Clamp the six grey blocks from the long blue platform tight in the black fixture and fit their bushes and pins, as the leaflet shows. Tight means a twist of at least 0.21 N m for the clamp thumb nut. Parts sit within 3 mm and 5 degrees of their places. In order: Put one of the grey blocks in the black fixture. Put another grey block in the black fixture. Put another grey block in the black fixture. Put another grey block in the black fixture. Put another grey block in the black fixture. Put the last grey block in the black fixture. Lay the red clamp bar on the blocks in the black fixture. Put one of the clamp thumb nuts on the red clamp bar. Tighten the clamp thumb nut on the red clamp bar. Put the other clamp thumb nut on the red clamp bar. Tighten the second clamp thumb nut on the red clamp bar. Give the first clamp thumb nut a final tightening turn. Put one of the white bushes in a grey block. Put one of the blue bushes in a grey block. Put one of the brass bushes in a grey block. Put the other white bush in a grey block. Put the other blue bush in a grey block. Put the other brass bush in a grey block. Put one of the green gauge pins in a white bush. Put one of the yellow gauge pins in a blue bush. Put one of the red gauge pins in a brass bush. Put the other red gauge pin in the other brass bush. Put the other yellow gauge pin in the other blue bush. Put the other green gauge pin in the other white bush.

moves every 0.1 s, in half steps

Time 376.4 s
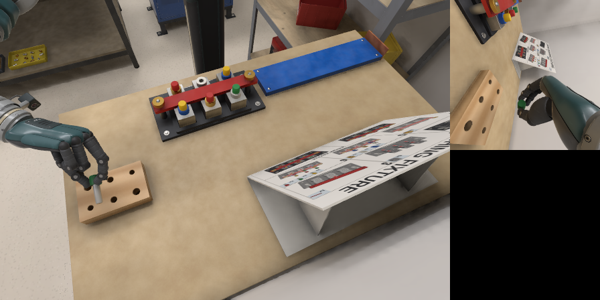C563 R436605290533573440594480527012t514533624i525561626m506559624r490541556l478541551e378570388

R532438548530498512500
R542456563535498512500i498489496m501497499r500502499l500501500
R547474570537498513500
R549486571540498514500t502514496m500496499
R549494571542496514500t502516495i497489496m500495498
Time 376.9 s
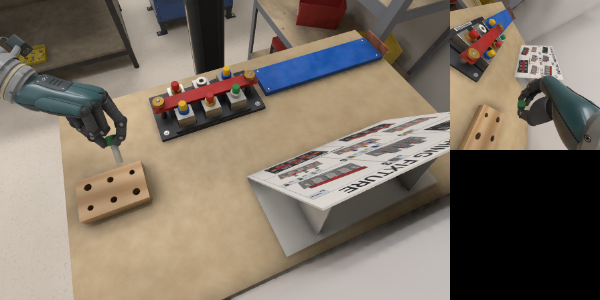C563 R447595307523592468596484523012t514533625i525560626m506559625r490543556l478542551e377557386

R549496571544496513500t502514496m500496499
R549496571544498513500t503516495m500496498
R549498569544498515500t503518494i497488496m500495498
R549500569544498513500t503514496i498490497m500497499
R549500571544498513500t503516495i498489496m500496498
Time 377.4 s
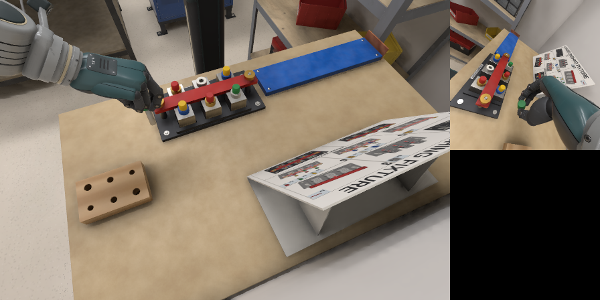C563 R458595325511599504597488520012t514533625i524560626m507559625r490543556l478542551e383536378

R549500571541498512500t503517495i498488496
R549500571539498511500t502516495i498489496e530476467
R549500571538498509500t502515496m499497499e524494469
R547502572535498508500t502514496i498490497e521502472
R547504572529498508500t503516495i497489496e518506476
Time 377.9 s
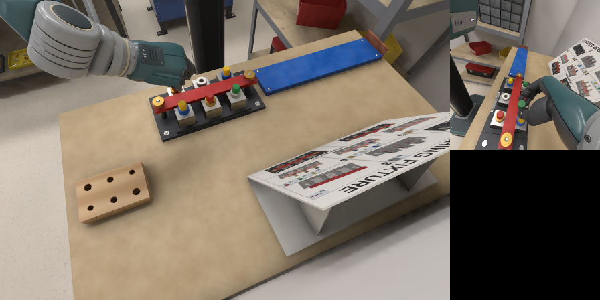C563 R472595347499590543598492518012t514533625i525560626m506559625r490543556l478542551e391529370

R547506572524498506500t504515496i497490497
R544518569514500503500
R539532560t504516495i498488496m500495498
R522540541t503518494i498487495
R509538518i498486495
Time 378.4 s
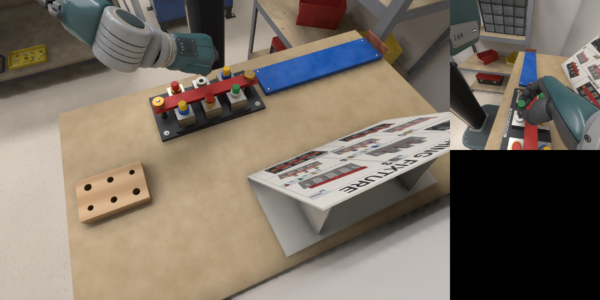C563 R481600363496584553598494518012t515533625i524561626m506559625r490543556l478542551e395529365

R501524504t503516495i497488496
Rt503514496i498489497m500497499
hold
Ri498489496
R501500504
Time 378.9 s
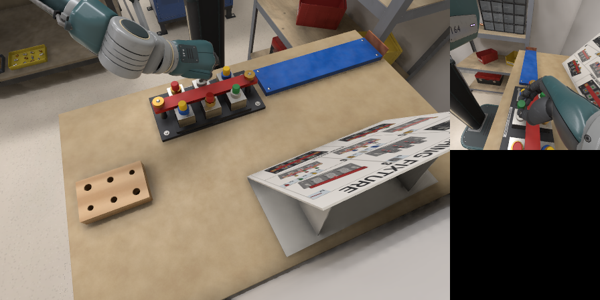C563 R482605364496585553598493518012t514533625i525560626m506559625r490543556l478542551e396530364

R503506501498500507500
R504510500498500512500
R504506500497500510500
hold
hold
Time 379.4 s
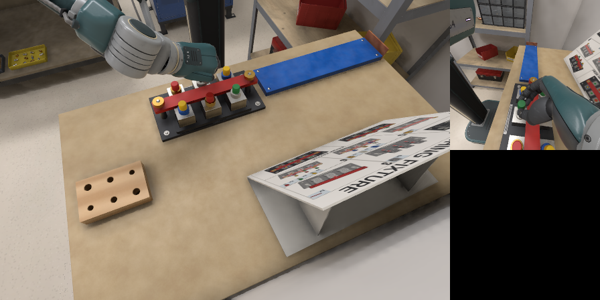C563 R482606363491585552598499518012t514533625i524561626m506559625r490543556l478542551e399528362

hold
R501502502498500501500
R501504502497500503500
R501504502
R501504502
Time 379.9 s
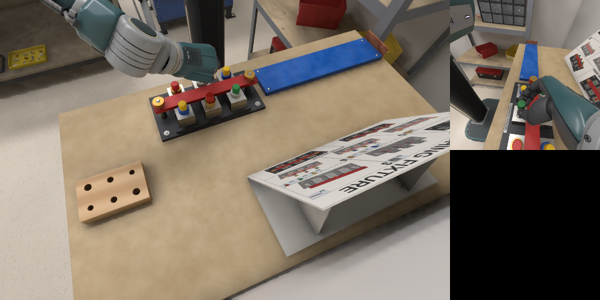C563 R482607363490585551598501518012t514533625i524561626m506559625r490543556l478542551e399528362

R501506502
R501506504
R501506504
R501506504
R501508502
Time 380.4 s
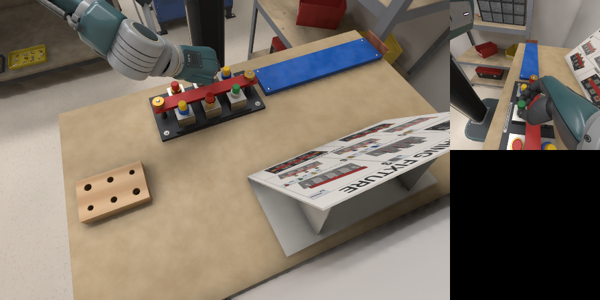C563 R482609363490585551598501518012t514533625i524561626m506559625r490543556l478542551e400528361

R501510502
R501512502
R501510502
R501510504
R501510504
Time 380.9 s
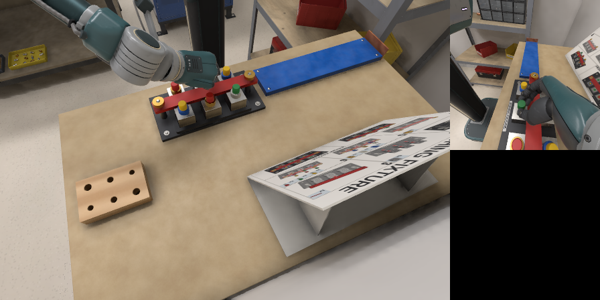C563 R482612363490585551598501518012t514533625i524561626m506559625r490543556l478542551e400529360

R501510502
R501510502
R501510504
R501510502
R501508502
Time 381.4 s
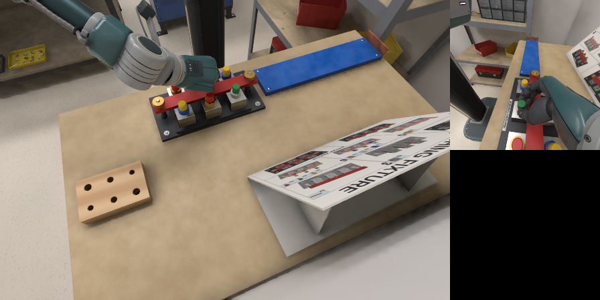C563 R482615363490585551598501518012t514533625i524561626m506559625r490543556l478542551e401531359

R501506502
R501500502t503516495i497488496
Rt503518494i497487495
hold
hold
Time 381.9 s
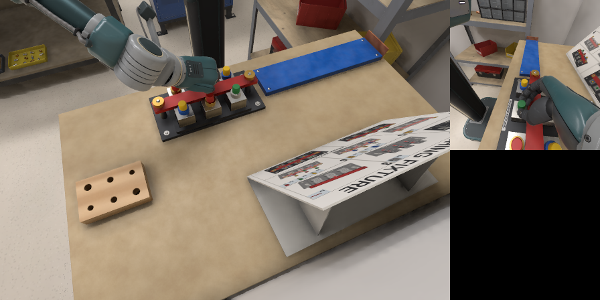C563 R482615363490585551598501518012t514533625i524561626m506559625r490543556l478542551e401531359

Ri498487496
hold
Rt503517495i498488496
R501498504t501508498i498494498m500498500
R501496504t500499500i499500500m500499500
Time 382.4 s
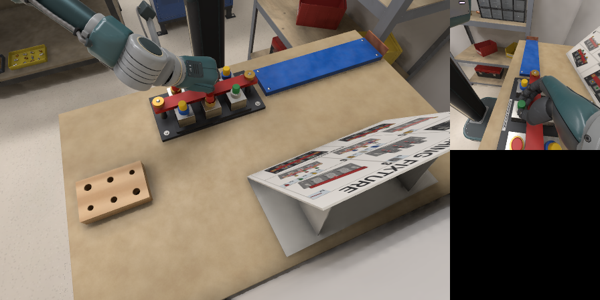C563 R482615363490585551598501518012t514532625i524561626m506559625r490543556l478542551e401531359

Rt500499500i500501500m500501500
Rt500499500i500502500m500502500
R501498502t500499500i500502500m500503500
Rt500497500i500503500m500504500
Rt501492499i500508499m500509500r500499502l500499501
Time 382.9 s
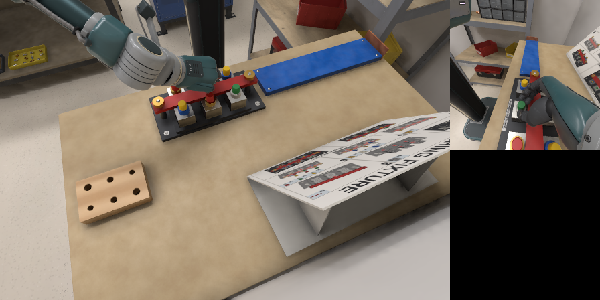C563 R482615363490585551598501518019t514529625i524564626m506563625r490543556l478542551e401531359

Rr500498506l501498505
Ri500505499r500498505l500498504
Rr500499507l501498506
R501496504t500498500i500501500m500502500r500499505
R501480504t500496500i500504500m500505500r500499504l501499504
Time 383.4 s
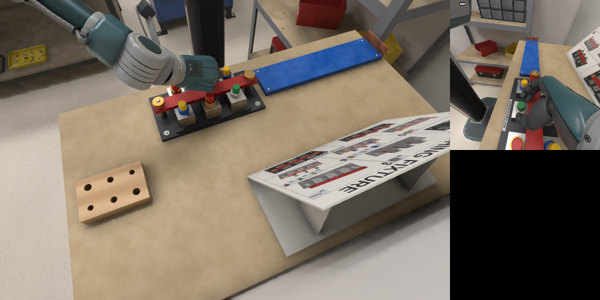C563 R482614363490585551598501518033t515522624i524571625m506571625r490540564l479539558e401530359

R501460502r500500502
R497436503r500500501l500500501
R491418504
R472416505
R450424505
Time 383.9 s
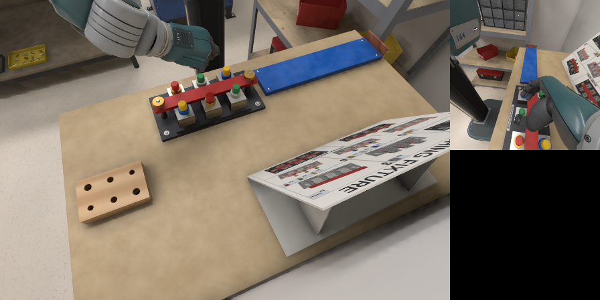C563 R479597363490586551598501518040t515519624i524574625m506575625r490540566l479539559e394527368

R433438505
R429452506
R444466505
R465478503
R484490502
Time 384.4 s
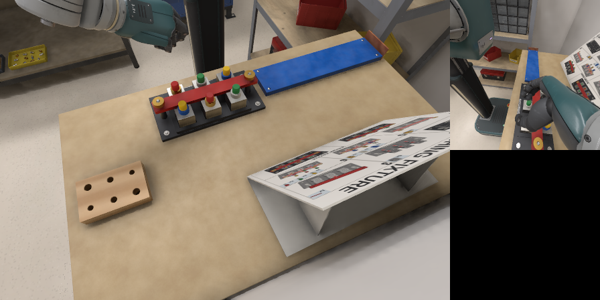C563 R463585363491586551598500518040t515519624i524575625m506575625r490540566l479539559e380541381

hold
hold
hold
hold
hold
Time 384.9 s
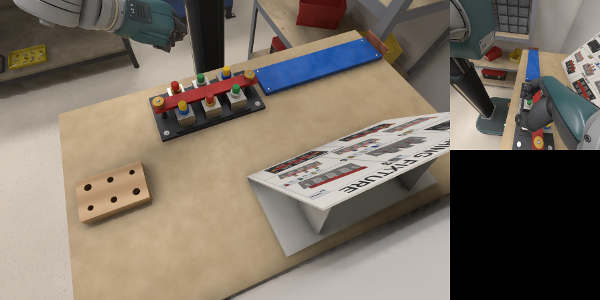C563 R462585363490585551598501518040t515519624i524575625m506575625r490540566l479539559e380541381

hold
hold
hold
hold
hold
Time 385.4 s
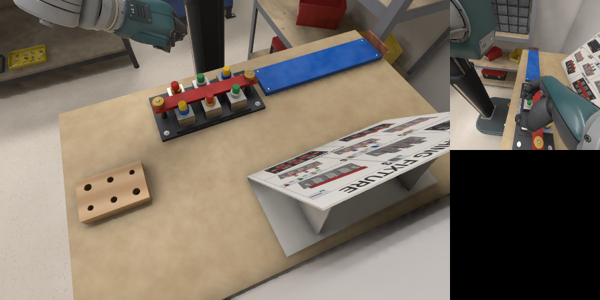C563 R462585363490585551598501518040t515519624i524575625m506575625r490540566l479539559e380541381

done
